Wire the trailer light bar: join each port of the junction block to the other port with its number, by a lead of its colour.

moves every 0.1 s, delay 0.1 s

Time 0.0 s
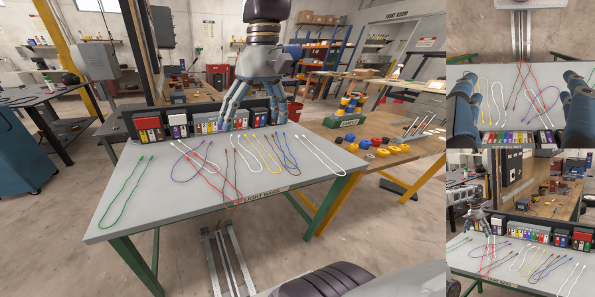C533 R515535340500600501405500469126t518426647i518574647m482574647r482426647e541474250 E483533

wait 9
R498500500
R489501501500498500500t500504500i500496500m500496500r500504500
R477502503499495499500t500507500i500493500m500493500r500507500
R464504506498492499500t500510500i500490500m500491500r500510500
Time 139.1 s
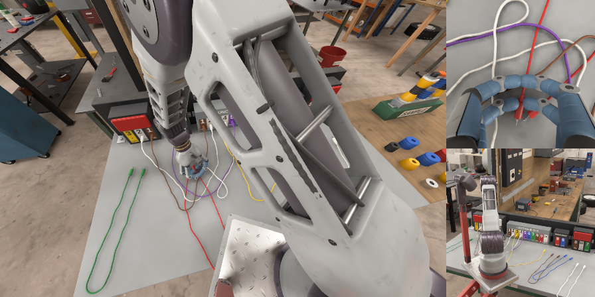C555 R468646326525594477432500426000t519495633i518506633m482510630r482490630e489510302 E516555

R474500525500508500500t500508493i500487490m500489494r500511494
R474501525500509500500t500508494i500486491m500491495r500509495
R477503522500508500500t500511492i500482488m500489493r500511493
R482506517500506500500r500510494
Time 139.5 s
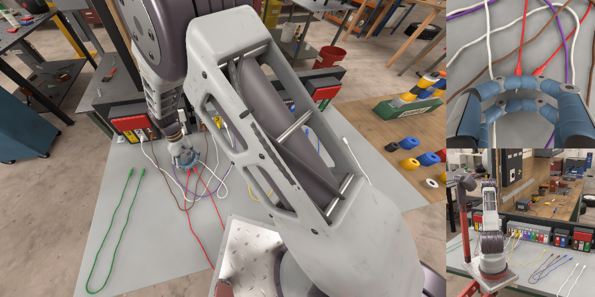C555 R458646335522594474425500434000t518495631i518505632m482506629r482494628e486517307 E516555

R488509512500504500500
R494507506
hold
hold
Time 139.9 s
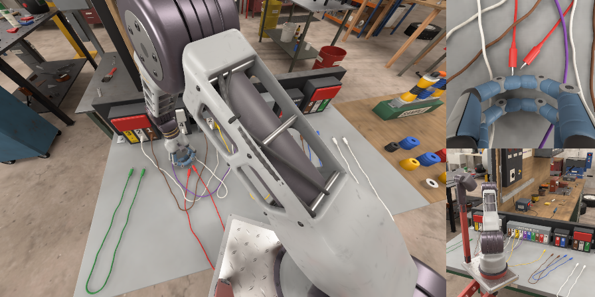C555 R455649338522594473422500437000t518495631i518505632m482506629r482494628e485521309 E516555

hold
Rt500509493i500484489m500491494r500509494
Rt500501496i500495494m500499498r500501498
Rt500491499i500508498m500509501r500491501
Rt500486501i500514499m500513502r500487502
Ri500513501
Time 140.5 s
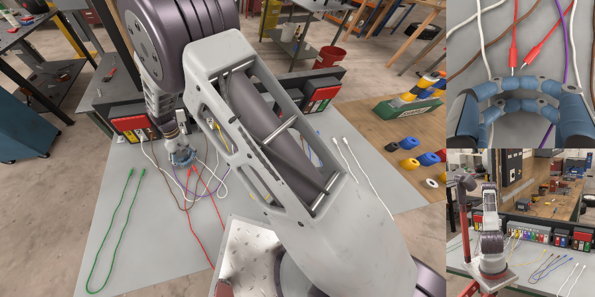C555 R455649338521594473422500437002t518490630i518508629m482510629r482490628e485521309 E516555

Rt500494500
hold
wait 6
R500499500
R499497500
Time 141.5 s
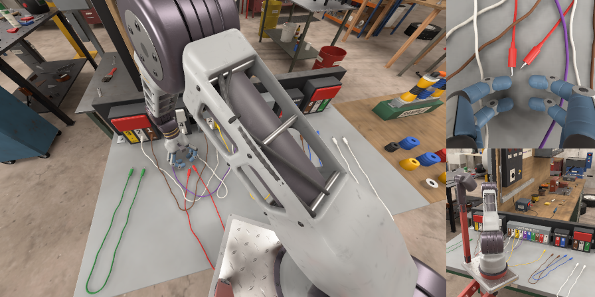C555 R455649338521594473422500437022t518481630i518519631m482519630r482481630e485521309 E516555

R499492500
R499487501502501501500
R498482504504502502500
R495479508507503504500
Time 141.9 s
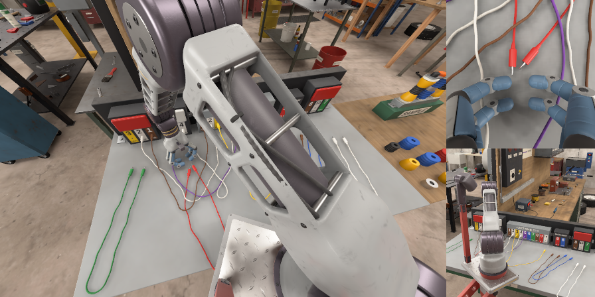C555 R454645338520594474422500438022t518481630i518519631m482519630r482481630e486517307 E516555

R491479513510504507500
R489481517513505509500
R487485520514505510500
R487489520513505510500
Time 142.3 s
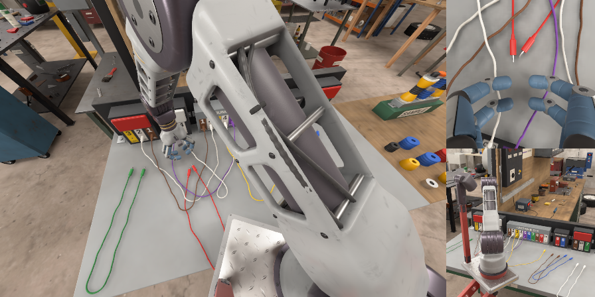C555 R451638343511598486419501442022t518481630i518519631m482519630r482481630e489510304 E516555

R488493517512504508500
R492496513509503506500
R496498506
hold
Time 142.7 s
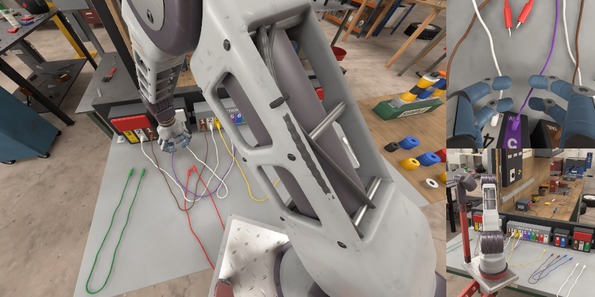C555 R446634351499600501416500446022t518481630i518519631m482519630r482481630e492506301 E516555

hold
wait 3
R506502493498498498500t500504500i500497500m500497500r500503500
R514504484496495496500t500503499i500497499m500497499r500503499
R521506475494492495500t500508497i500490495m500490495r500510495
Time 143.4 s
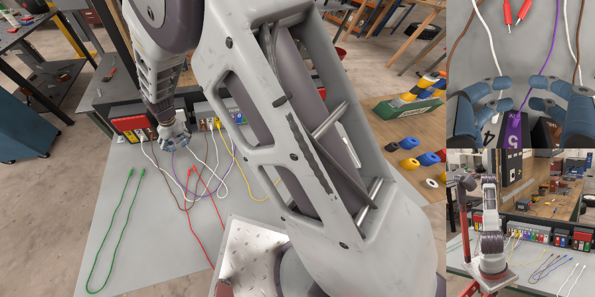C555 R447635349500600500416500445019t518483630i518518631m482518630r482482630e492505301 E516555

R526507471493491494500t500501500i500498500m500498500r500502500
R528507468492490493500t500502499i500495498m500495498r500505498
R528507468492490493500t500497502i500503503m500503503r500497503
R526507471492491493500t500499501
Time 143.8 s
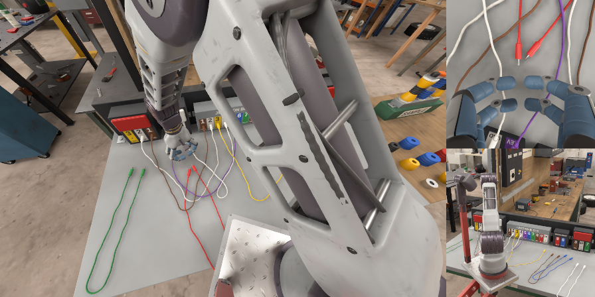C555 R457637339508599493423501436010t518486629i518513629m482513629r482487628e493503299 E516555

R524507473493492494500i500503502
R520507476493492494500
R518508479494493495500
R513513485495494496500
